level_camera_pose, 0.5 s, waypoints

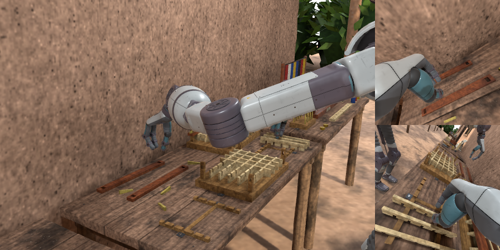R 486 684 2035, 0 100 -1, -63 -1 -78, 9, tips 21 37 153, 23 79 155, 9 54 92. L -117 582 1585, -1 100 0, 84 1 -55, 22, tips 21 -37 153, 30 -79 155, 6 -79 154. Base. Camera 754, 0 30 95, 100 0 0
R621671759500600499437499422009t500500500i500500500m500500500 L471645646499600500584501445022t500500500i500500500m500500500 B500500500

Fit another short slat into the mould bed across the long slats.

R621673759501600501437501423009i499499500 L471645646499600500584501445023
